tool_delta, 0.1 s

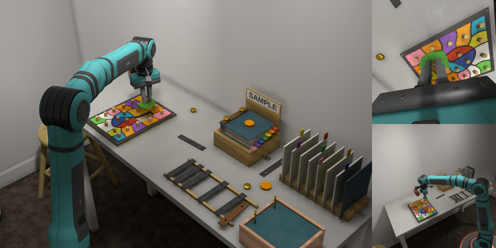R -199 1097 1712, -1 100 -4, -88 -3 -47, 13. Base. Camera 1212, -2 58 81, 100 4 0

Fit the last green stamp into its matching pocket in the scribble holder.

R471503551500499490487
